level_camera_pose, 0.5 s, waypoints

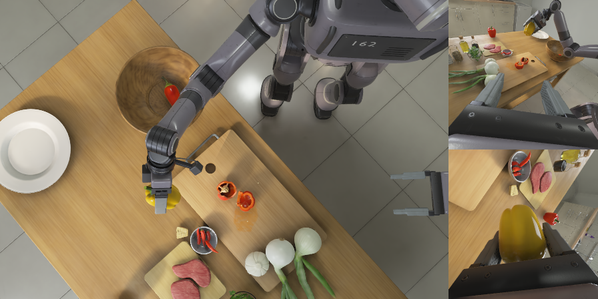R -176 1030 -15, -14 77 -63, 15 -61 -78, 73. L 411 926 -7, -91 41 -3, -4 0 100, 72. Camera 1236, 0 99 11, 100 0 0
R456758246486577437515439422073 L603731248409541497496500600072

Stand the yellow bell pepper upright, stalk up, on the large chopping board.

R484757238493575434568455442067
